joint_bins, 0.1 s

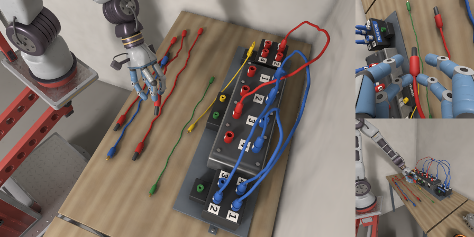R joints 66 3 138 -72 26 -91, 382 -446 174, -20 -58 -79, -2 81 -59, 33, tips 18 -25 147, 18 24 147, -18 10 144, -18 -10 144. Torso joints 361. Base. Camera 30 -827 852, 41 34 -85, 64 -77 1

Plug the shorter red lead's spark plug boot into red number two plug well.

128 127 127 122 121 143 68 128 128 128 128 128 128 128 128 128 128 128 128 128 128 128 128
